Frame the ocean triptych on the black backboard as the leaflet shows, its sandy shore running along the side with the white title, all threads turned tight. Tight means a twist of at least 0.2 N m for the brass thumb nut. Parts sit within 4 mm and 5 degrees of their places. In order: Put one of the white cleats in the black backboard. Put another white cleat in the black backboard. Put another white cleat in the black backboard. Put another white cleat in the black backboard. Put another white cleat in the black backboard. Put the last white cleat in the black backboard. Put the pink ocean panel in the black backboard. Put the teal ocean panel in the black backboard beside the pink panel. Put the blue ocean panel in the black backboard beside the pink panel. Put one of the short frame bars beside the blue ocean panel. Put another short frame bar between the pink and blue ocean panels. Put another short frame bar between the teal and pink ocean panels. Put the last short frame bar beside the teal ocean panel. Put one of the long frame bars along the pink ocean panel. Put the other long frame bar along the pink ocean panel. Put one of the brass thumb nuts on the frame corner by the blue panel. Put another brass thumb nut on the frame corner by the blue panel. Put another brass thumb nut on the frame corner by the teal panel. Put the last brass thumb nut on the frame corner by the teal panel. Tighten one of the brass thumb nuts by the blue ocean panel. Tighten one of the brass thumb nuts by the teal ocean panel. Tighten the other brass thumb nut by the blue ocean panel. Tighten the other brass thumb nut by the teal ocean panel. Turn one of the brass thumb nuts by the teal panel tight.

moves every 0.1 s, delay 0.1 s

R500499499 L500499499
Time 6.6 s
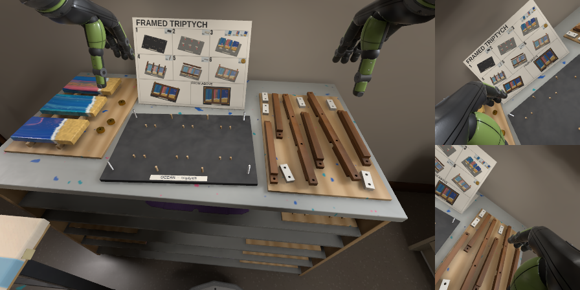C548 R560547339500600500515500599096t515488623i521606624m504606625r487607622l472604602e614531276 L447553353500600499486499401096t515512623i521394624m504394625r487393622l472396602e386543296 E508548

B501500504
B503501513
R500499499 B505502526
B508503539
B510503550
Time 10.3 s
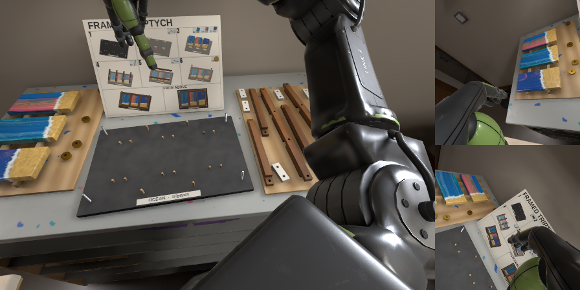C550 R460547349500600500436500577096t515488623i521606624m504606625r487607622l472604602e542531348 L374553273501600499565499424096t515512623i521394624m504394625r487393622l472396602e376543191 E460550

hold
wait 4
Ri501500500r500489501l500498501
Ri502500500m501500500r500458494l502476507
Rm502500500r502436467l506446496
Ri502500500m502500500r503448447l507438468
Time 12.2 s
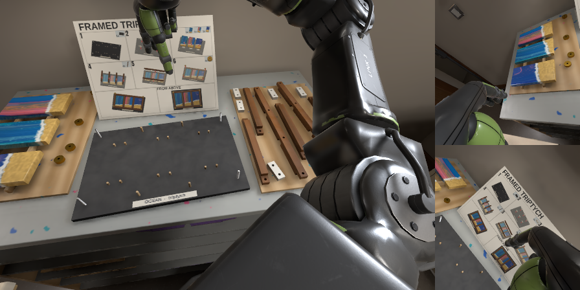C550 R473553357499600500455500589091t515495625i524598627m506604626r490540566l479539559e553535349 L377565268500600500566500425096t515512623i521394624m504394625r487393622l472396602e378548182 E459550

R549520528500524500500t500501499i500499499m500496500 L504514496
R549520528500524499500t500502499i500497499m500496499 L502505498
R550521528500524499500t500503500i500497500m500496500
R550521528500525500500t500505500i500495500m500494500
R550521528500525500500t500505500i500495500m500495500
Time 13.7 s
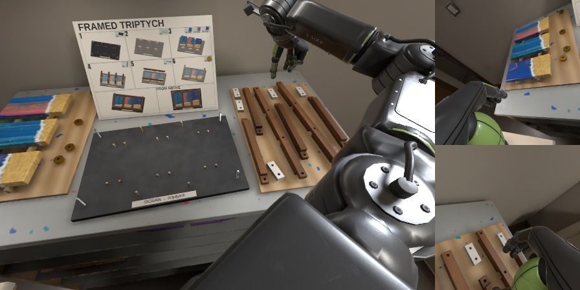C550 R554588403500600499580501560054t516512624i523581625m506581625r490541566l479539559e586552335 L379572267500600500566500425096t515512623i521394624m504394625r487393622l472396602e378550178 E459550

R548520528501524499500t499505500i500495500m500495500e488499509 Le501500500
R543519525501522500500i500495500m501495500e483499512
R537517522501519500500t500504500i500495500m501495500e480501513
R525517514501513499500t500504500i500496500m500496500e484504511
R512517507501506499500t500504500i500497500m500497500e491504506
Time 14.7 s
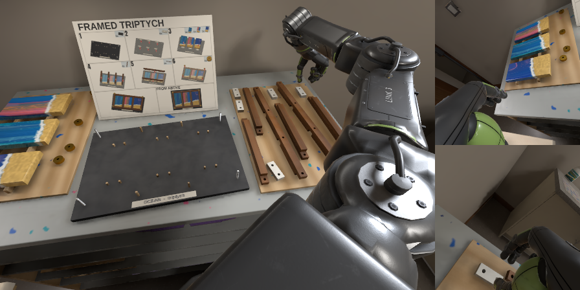C550 R583606420500600500599500515028t516526624i523568625m506568625r490541565l479539559e577554341 L379572267500600500566500425096t515512623i521394624m504394625r487393622l472396602e378551178 E459550

hold
hold
R499497498 L500499497
hold
R500497498
hold
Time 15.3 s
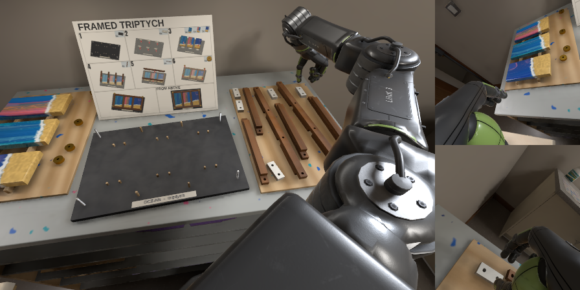C550 R582606419500600500599500516032t515524624i523570625m506571625r490540566l478539560e577554341 L379572266500600500566500425096t515512623i521394624m504394625r487393622l472396602e378551178 E459550

R500498498
hold
R500501498
R500503498
R500504498
R500504498
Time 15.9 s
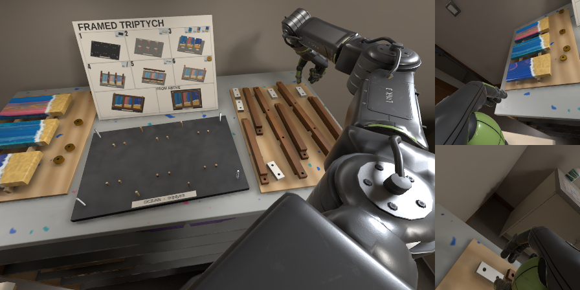C550 R582607419500600500599500515032t515524624i523570625m506571625r490540566l478539560e577554341 L379572266500600500566500425096t515512623i521394624m504394625r487393622l472396602e378551178 E459550

R499504498
R499504499
R499504499
R500504498
R500504498
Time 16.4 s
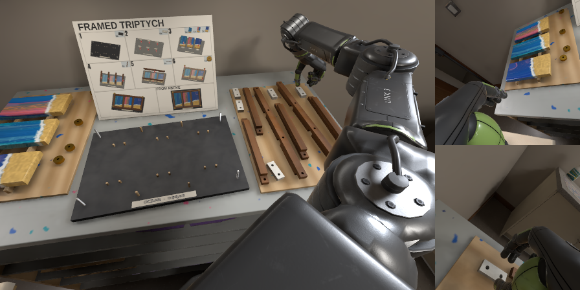C550 R582610419500600500599500515032t515524624i523570625m506571625r490540566l478539560e577555341 L379572266500600500566500425096t515512623i521394624m504394625r487393622l472396602e378551178 E459550

R500504498
R500504499
R500504499
R500504498
R500504498
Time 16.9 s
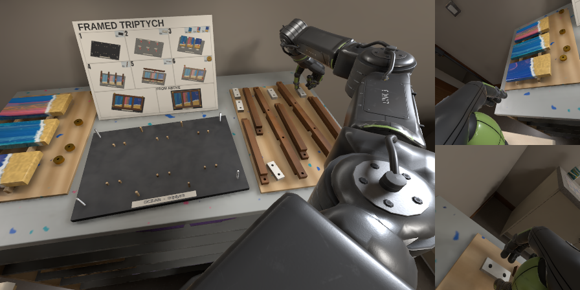C550 R582613419500600500599500516032t515524624i523570625m506571625r490540566l478539560e577556341 L379572266500600500566500425096t515512623i521394624m504394625r487393622l472396602e378551178 E459550

R500504498
R500504499
R499503499
R499503499
R500502498
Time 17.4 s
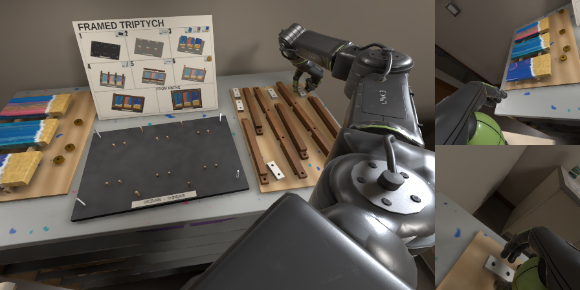C550 R582616419500600500599500515032t515524624i523570625m506571625r490540566l478539560e577557341 L379572266500600500566500425096t515512623i521394624m504394625r487393622l472396602e378551178 E459550

R501501498
R500501499
R500501499
R500501499
R500501498
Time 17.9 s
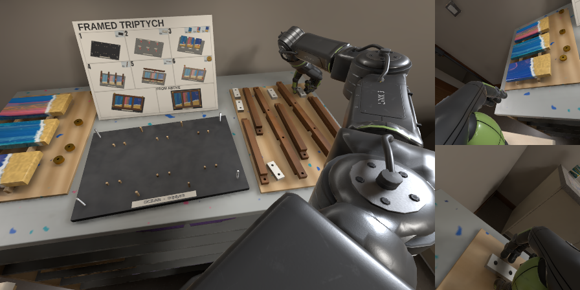C550 R582618419500600500599500515032t515524624i523570625m506571625r490540566l478539560e576557342 L379572266500600500566500425096t515512623i521394624m504394625r487393622l472396602e378551178 E459550

R500501498
R500501499
R500502499
R500498499
Rt500499500
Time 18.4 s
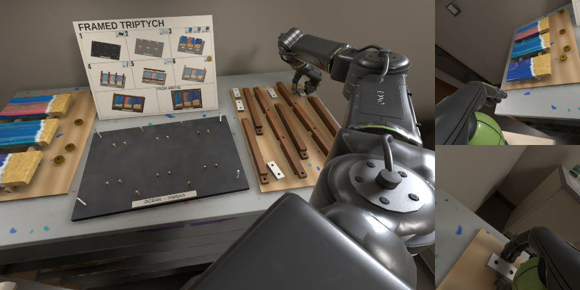C550 R582618419500600501599500516032t515524624i523570625m506571625r490540566l478539560e576557342 L379572266500600500566500425096t515512623i521394624m504394625r487393622l472396602e379551178 E459550

hold
hold
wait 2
Rt500511500i500489500m500489500
Rt500504500i500498500m500498500l500500499
Rt501511498i500495499m500495499r500501498l501500498
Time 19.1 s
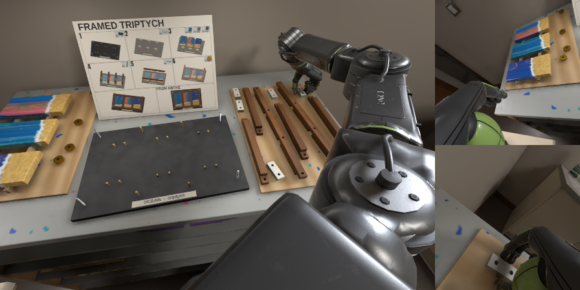C550 R582618419500600500599500515024t515527624i524566626m507566625r490540566l478539560e576557342 L379572266500600500566500425096t515512623i521394624m504394625r487393622l472396602e378551178 E459550

Rt501516495i499492497m499493497r500500497l501500497
Rt501517495m499491497r500500497
Rt501514496i499491498r500500497l501500497
Rr500500497
Rr500500497l501500498
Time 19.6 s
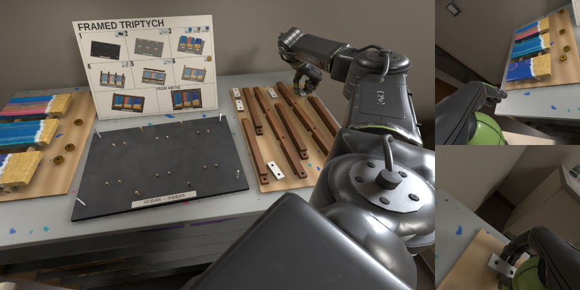C550 R582618419500600500599500516018t515532624i524564625m506564625r490540562l479539556e576557342 L379572266500600500566500425096t515512623i521394624m504394625r487393622l472396602e378551178 E459550

R499495498t501515495r500500497l500500498
R496481497500498500500i499493498l500500498
R491466493500495500500r500501497l500500498
R475464483499487500500
R460472474500480500500
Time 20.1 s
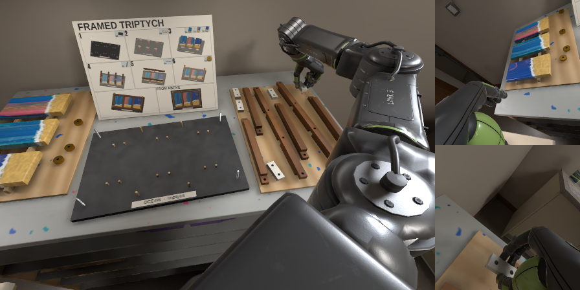C550 R579609417500600500598500521017t515532624i524564625m506564625r491540558l479539553e579555340 L379572266500600500566500425096t515512623i521394624m504394625r487393622l472396602e378551177 E459550

R450484469500475500500r499501499l500501499
R446495467499473500500
R444500466499472500500
R444500466499472501500r500501499l500501499
R443500466499472501500
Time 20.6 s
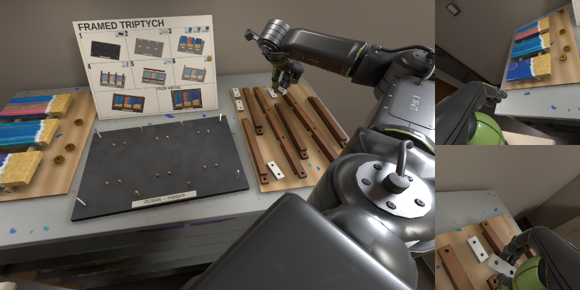C550 R551604401501600501577499564017t515532624i524564625m506564625r490541557l479540552e588554334 L379572266500600500566500425096t515512623i521394624m504394625r487393622l472396602e378551178 E459550

R444500466499472500500
R445500466499472500500r500502499l500501500
R445500466499472501500
R445499466499472501500e487498511
R445499467499472501500e482498514
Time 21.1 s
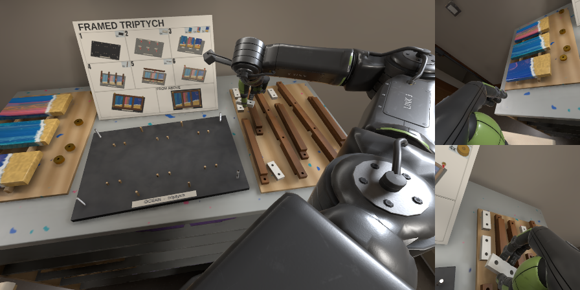C550 R521604383501600500534499594017t515532624i524564625m506564625r490543556l478542551e585554336 L379572266500600500566500425096t515512623i521394624m504394625r487393622l472396602e378551178 E459550

R444499466500472501500e478499515
R447502467500474500500e476501515
R454508472500477500500
R465516478499482501500
R481521487499489501500
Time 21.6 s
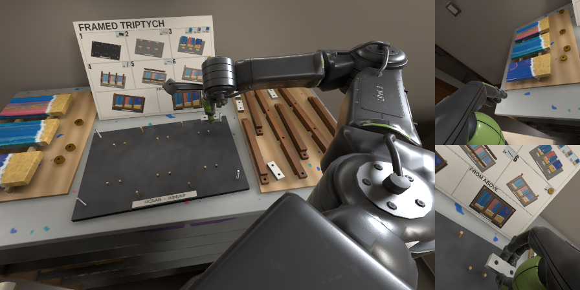C550 R493607368501600501487499599017t515532624i524564625m506564625r490543556l478542551e573555344 L379572266500600500566500425096t515512623i521394624m504394625r487393622l472396602e379551178 E459550

R494520495
R499512498500499501500
hold
hold
hold
hold
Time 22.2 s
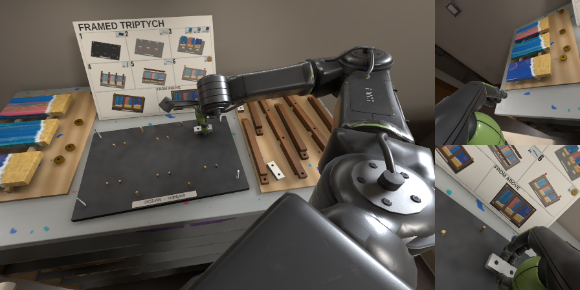C550 R489613365500600500480500598017t515532624i524564625m506564625r490543556l478542551e570557345 L379572266500600500566500425096t515512623i521394624m504394625r487393622l472396602e379551178 E459550

hold
R501500500
R502500500
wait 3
R500499500
R500501501500501501500
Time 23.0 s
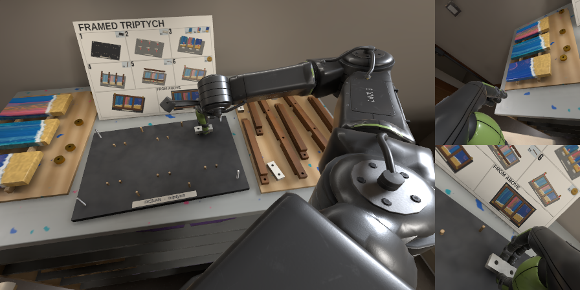C550 R490614365500600500480500598017t515532624i524564625m506564625r490543556l478542551e571557345 L379572266500600500566500425096t515512623i521394624m504394625r487393622l472396602e379551178 E459550

R501502501
R501502500
R501502500
R500503500
R500504499
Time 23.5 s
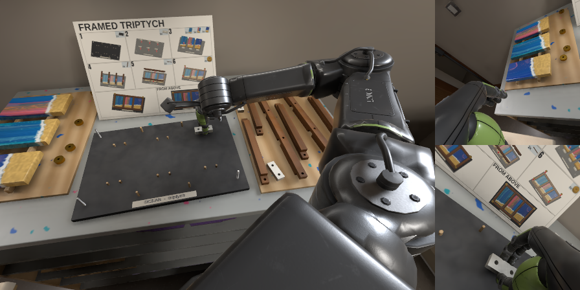C550 R489615366499600500481500598017t515532624i524564625m506564625r490543556l478542551e571558345 L379572266500600500566500425096t515512623i521394624m504394625r487393622l472396602e379551178 E459550

R501505499
R501505499
R501505499
R501503499t501514496i499492498m500494498
hold
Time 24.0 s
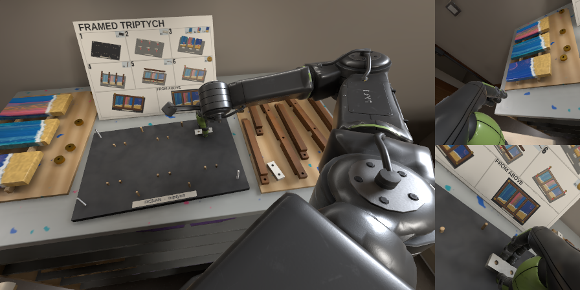C550 R489618366499600500481500598017t515532624i523563625m506564625r490543556l478542551e570559345 L379572266500600500566500425096t515512623i521394624m504394625r487393622l472396602e379551178 E459550

R501502499500500500500
hold
R501499500500500500500
hold
hold
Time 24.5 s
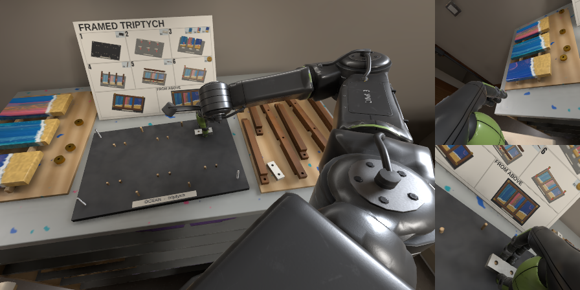C550 R489618366498600501481499598018t515531624i524563625m506564625r490543556l478542551e571559345 L379572266500600500566500425096t515512623i521394624m504394625r487393622l472396602e379551178 E459550

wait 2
Rt501508498i499496499m500497499
Rt499500500i500499500m500499500
Rt500498500i500502500m500502500
Rt500496500i500504500m500504500
Ri500504500m500504500
hold
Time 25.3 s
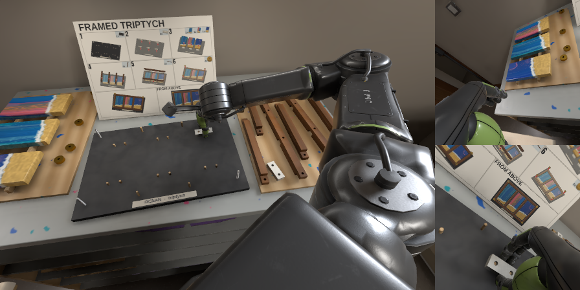C550 R489618366499600501481499598022t515529624i523565625m506566625r490543556l478542551e571559345 L379572266500600500566500425096t515512623i521394624m504394625r487393622l472396602e379551178 E459550

Rt500498500
Rt500498500
R500497499t500498500
R501493498t500499500i500501500
R502482499t500498500i500502500m500501500r500499502l500500502
R503469502500500500500m500502500r500498506l501498505
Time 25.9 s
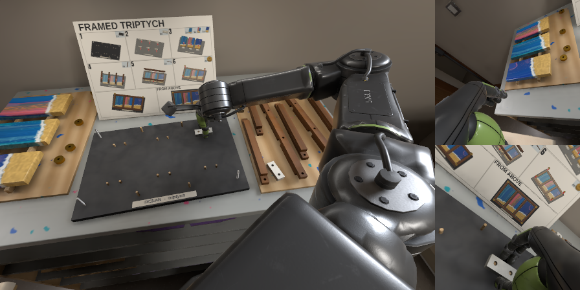C550 R489617366499600500481499598028t515526624i524568625m506568625r490543556l478542551e571558345 L379572266500600500566500425096t515512623i521394624m504394625r487393622l472396602e379551178 E459550

R511465510t500489500i500510500m500510500r500498504l500499503
R524468523500501500500r500498506l501498505
R533477535t500489500i500511500m500511500r500499505l501499504
R536490542499501500500t500489500i500511500m500511500r500499505
R534497548t500491500m500509500r500500502l500500502
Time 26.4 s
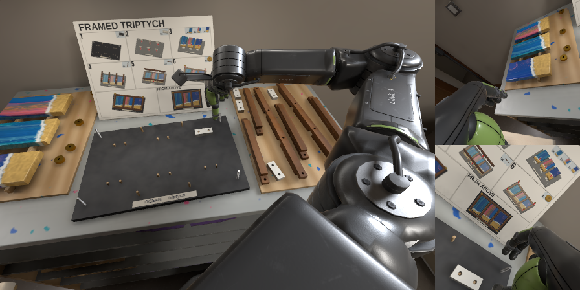C550 R499602376499600500482499598049t515515624i524579625m506579625r490540563l479539557e580554340 L379572266500600500566500425096t515512623i521394624m504394625r487393622l472396602e379551178 E459550

R528499552500501499500i500506500r500500501
R522499555501501499500i500502500
R519499555501501500500
R518500552
R515501543501501500500
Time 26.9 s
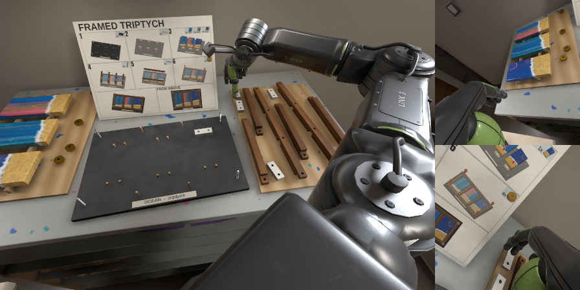C550 R514601404500600499484501599066t515506624i524588626m506587625r490540566l478539559e582554339 L379572266500600500566500425096t515512623i521394624m504394625r487393622l472396602e379551178 E459550

R511505531e490499507
R505512516e494499504
R502512506
R500506500
hold
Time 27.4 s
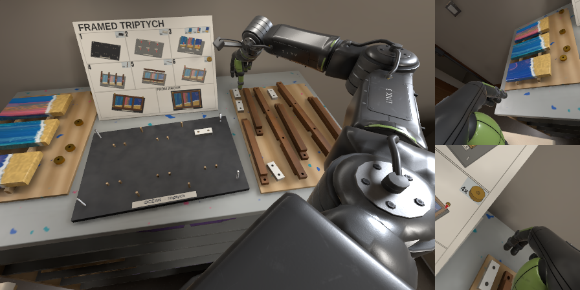C550 R519606419500600499485501599066t515506624i524588626m506587625r490540566l478539559e577555341 L379572266500600500566500425096t515512623i521394624m504394625r487393622l472396602e379551177 E459550

hold
hold
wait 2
R499499498
hold
hold
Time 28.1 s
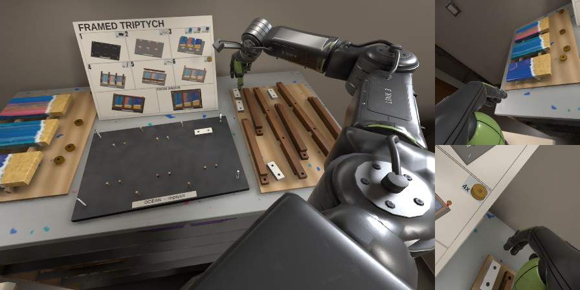C550 R519607419500600500485500599066t515506624i524588626m506587625r490540566l478539559e577555341 L379572266500600500566500425096t515512623i521394624m504394625r487393622l472396602e379551177 E459550

R500498499
hold
R500500499t500501501i500499500m500499501
R501510497
R502521496500501500500m500499500
R502522497
R501518498
R500514498
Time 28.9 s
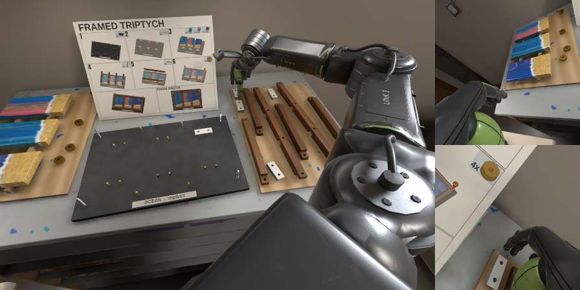C550 R519614418500600499485501599065t515507625i524587626m506586625r490540566l478539559e577556341 L379572266500600500566500425096t515512623i521394624m504394625r487393622l472396602e379551178 E459550

R500510498
R500504499
hold
hold
Rt500503500i500495500m500494501
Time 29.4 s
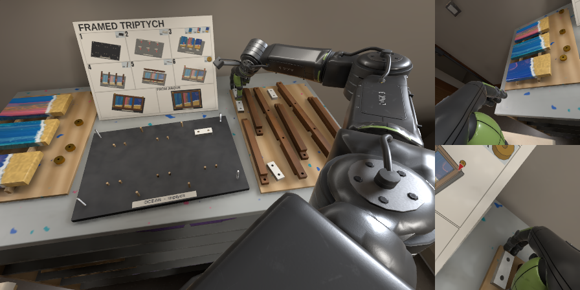C550 R519619418500600500486500599064t515507625i524587626m506586625r490540566l478539559e577558341 L379572266500600500566500425096t515512623i521394624m504394625r487393622l472396602e379551178 E459550

Rt500509500i500489500m500488501
Rt500509500i500489500m500488500
R501500498t500510500i500495500m500494500
R501500498500500500500t501502500i500500499m500499499
Rt501509498i500497499m500496498r500500498l500500498
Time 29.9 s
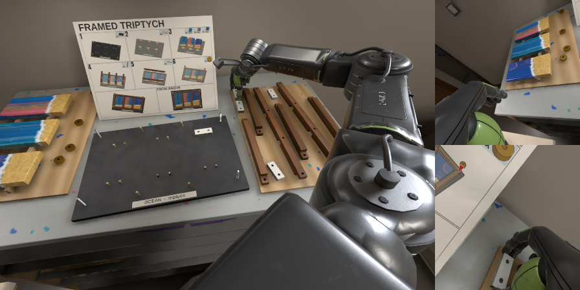C550 R519618418500600500485500599053t515511625i524579626m506579626r490540566l478539559e577558341 L379572266500600500566500425096t515512623i521394624m504394625r487393622l472396602e379551178 E459550

Rt501516498i499493499m500492498r500500497l501500497
Rt501517498i499492500m500491498
Rt501518498i499490499m500489498r500500497l501501498
Rr500500497l501500498
Rl500500498
Rr500500497l500500498
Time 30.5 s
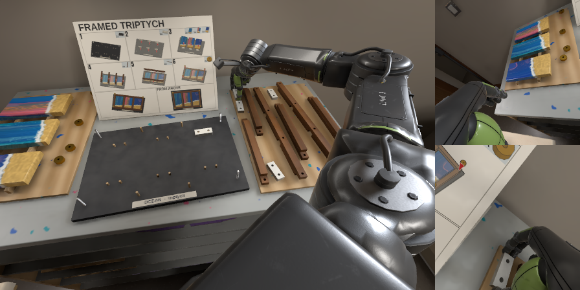C550 R519619418500600500485500599051t515512624i524578625m507578625r490540561l479540556e577558341 L379572266500600500566500425096t515512623i521394624m504394625r487393622l472396602e379551178 E459550

hold
Rr500501497l500501498
hold
R500496499
R500481498r499501499l500501498
R500465493500502500500
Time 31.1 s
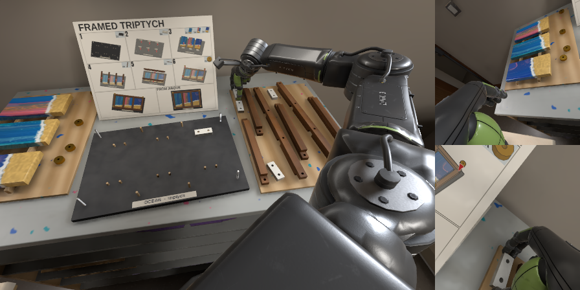C550 R519618417500600500485500599051t515512625i524578625m507578625r490541557l479541552e577557341 L379572266500600500566500425096t515512623i521394624m504394625r487393622l472396602e379551177 E459550

R501464477500507500500
R497472461500513500500r500501499
R479484456500521499500
R460494458500529499500
R450499460500532499500e449500527
